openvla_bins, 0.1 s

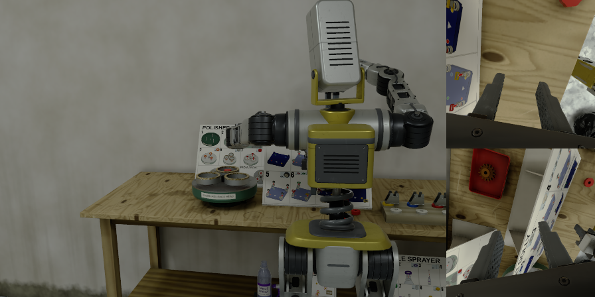R 444 -160 1765, 3 97 22, 28 20 -94, 45. L 337 152 1600, 3 98 21, -26 21 -94, 41. Base. Camera 594, -3 -98 -21

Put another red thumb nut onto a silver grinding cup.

128 128 128 128 128 128 105 142 135 119 128 114 126 95 128 128 128
